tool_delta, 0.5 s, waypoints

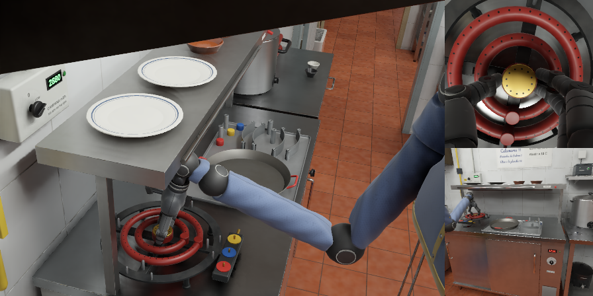R -126 990 1157, -24 97 7, 13 -3 99, 54, tips 0 -38 176, 15 38 178, -15 38 178. Base. Camera 1070, 3 51 86, 100 -5 0

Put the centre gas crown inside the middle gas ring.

R500500501500500500498t500500500i500501500m500501500 B500500500
